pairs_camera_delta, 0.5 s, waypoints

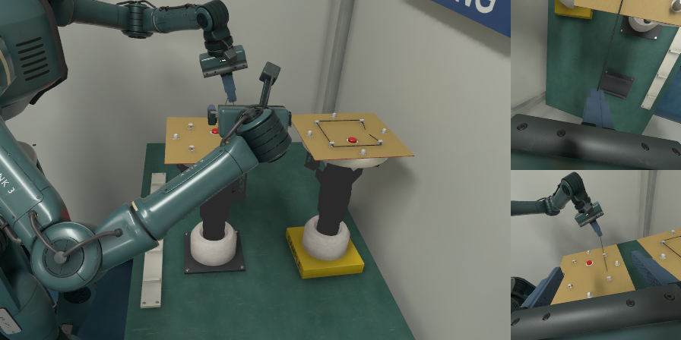R -20 -109 825, -16 -29 94, 99 -1 16, 110. L -61 -191 1153, 19 81 55, -97 23 -1, 0. Base. Camera 1505, 7 -84 -54

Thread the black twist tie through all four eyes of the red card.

L: position x=+2 y=+3 z=-9 | base forward=+0 left=+0 turn_left=+0.0
